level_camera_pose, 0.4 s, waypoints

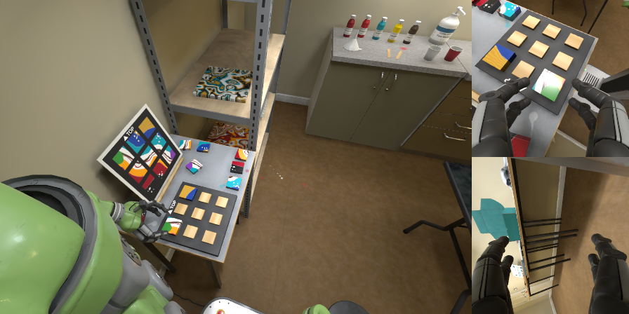R 230 918 -209, -7 36 -93, 3 93 36, 126, tips 18 -74 147, 18 74 147, -18 74 147, -18 -74 147. L -260 734 296, 60 79 13, 21 0 -98, 65, tips 18 41 147, 18 -40 147, -18 -41 146, -18 40 146. Base. Head 20 51. Camera 1658, 0 78 63, 100 0 0
R558729198493536407503593536126t500500500i500500500m500500500r500500500 L435683324560579513521500402065t500500500i500500500m500500500r500500500 B500500500 E500500

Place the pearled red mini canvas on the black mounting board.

R558729198493536407502593536126 L422683328546575548572500430065 E499500
